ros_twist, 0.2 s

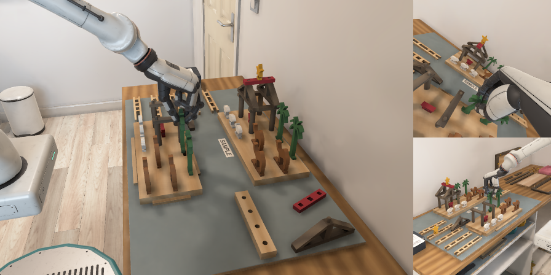R 581 50 167, 2 0 -100, 100 0 2, 7, tips 21 52 176, 34 80 178, 9 79 178, -14 61 79, -31 59 72. Base. Camera 472 -778 630, 18 82 -54, 97 -22 -1

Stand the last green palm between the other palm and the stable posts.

twist: {linear: {x: 0.004, y: -0.002, z: -0.003}, angular: {x: 0.00, y: 0.00, z: 0.00}}
gripper: {position: 0.000}
thumb: {thumb_x: 0.000, thumb_y: 0.000, thumb_z: 0.000}
index: {index_x: 0.000, index_y: 0.000, index_z: 0.000}
middle: {middle_x: 0.000, middle_y: 0.000, middle_z: 0.000}
ring: {ring_x: 0.000, ring_y: 0.000, ring_z: 0.000}
little: {little_x: 0.000, little_y: 0.000, little_z: 0.000}
cmd_vel: {linear: {x: 0.000, y: 0.000}, angular: {z: 0.00}}
